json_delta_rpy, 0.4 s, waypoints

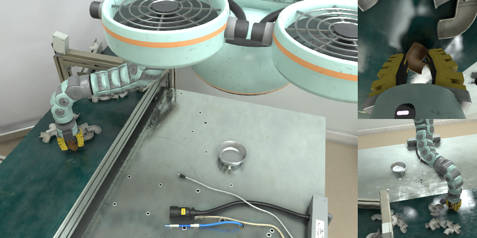R 581 123 166, -2 3 -100, -81 -59 0, 31. Camera -83 837 1107, 23 -70 -68, -95 -31 -1

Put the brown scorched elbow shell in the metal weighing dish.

{"arm": {"position": {"x": -34.7, "y": -45.6, "z": 43.8}, "rotation": {"roll": 0.3, "pitch": 0.4, "yaw": -0.1}, "grip": 0.30}}
